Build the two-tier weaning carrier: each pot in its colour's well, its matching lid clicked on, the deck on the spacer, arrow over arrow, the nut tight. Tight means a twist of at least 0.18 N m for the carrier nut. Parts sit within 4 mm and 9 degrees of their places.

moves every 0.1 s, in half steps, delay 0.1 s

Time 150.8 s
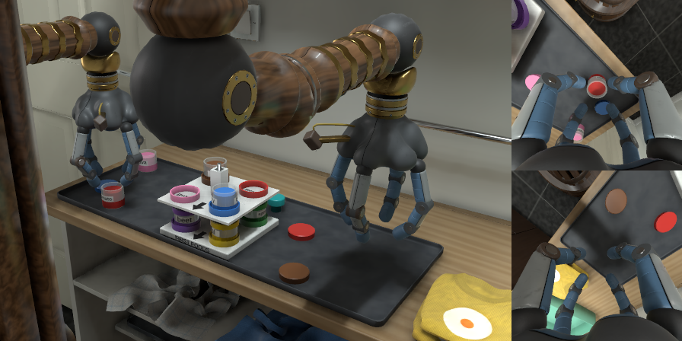C523 R549612461500600500559500581061t500460679i541500679m500541679r459500679e486535377 L428626535500600500440500420063t500542678i541500679m500459678r459500678e384535442

L499530498
L499524498
L499514498
hold
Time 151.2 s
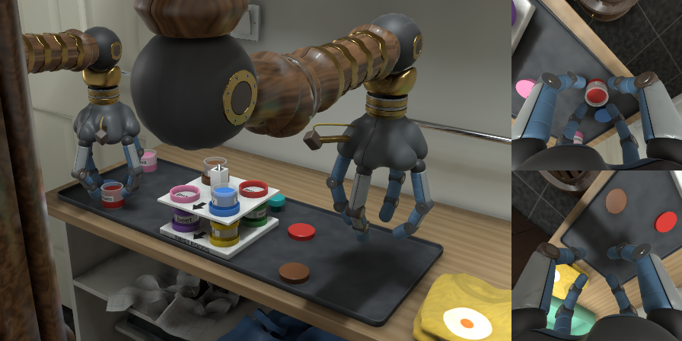C523 R549612461500600500559500581061t500460679i541500679m500541679r459500679e486535377 L428631535500600500440500420063t500542678i541500679m500459678r459500678e385535443

L499500498
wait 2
Lt500498500i498500500m500502500r502500500
Lt500492500i492500500m500508500r507500500
Lt500489500i488500500m500511500r511500500
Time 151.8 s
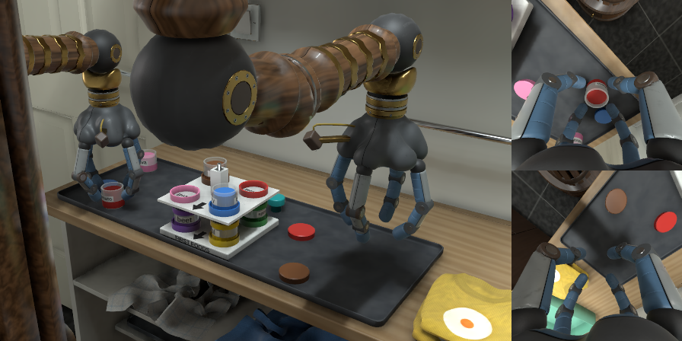C523 R549612461500600500559500581061t500460679i541500679m500541679r459500679e486535377 L428632535500600500440500420062t500540678i541500679m500460679r460500678e385535443

Lt500489500i489500500m500511500r511500500
Lt500497499i494500498m500506498r506500498
Lt500493496i488500494m500512494r512500494
Lt500487493i481500490m500519490r519500490
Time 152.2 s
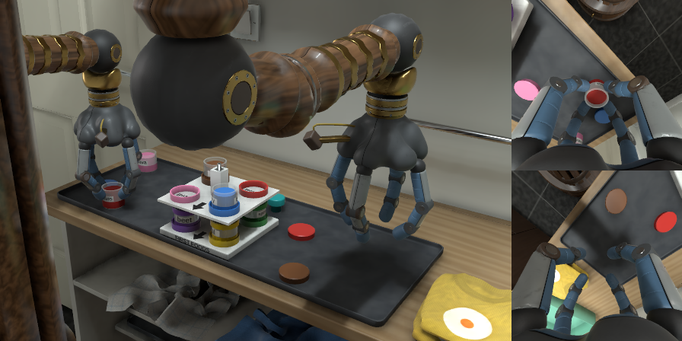C523 R549612461500600500559500581061t500460679i541500679m500541679r459500679e486535377 L428632535500600500440500420043t500531679i531500679m500469679r469500678e385535443

Li480500491m500519491r519500491
Li481500491
hold
hold
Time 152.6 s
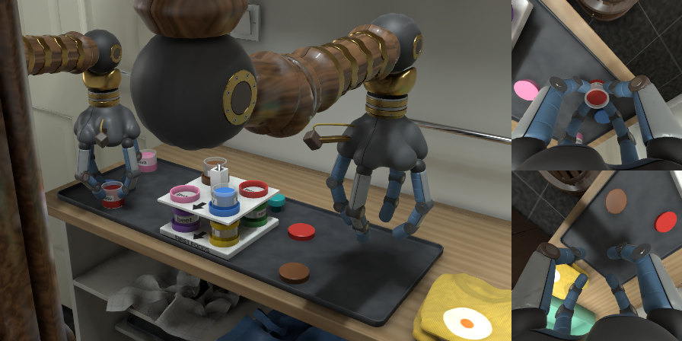C523 R549612461500600500559500581061t500460679i541500679m500541679r459500679e486535377 L428632535500600500440500420041t500530677i530500678m500470677r470501677e385535443

L500486497
L500468497
L505450497
L514436492
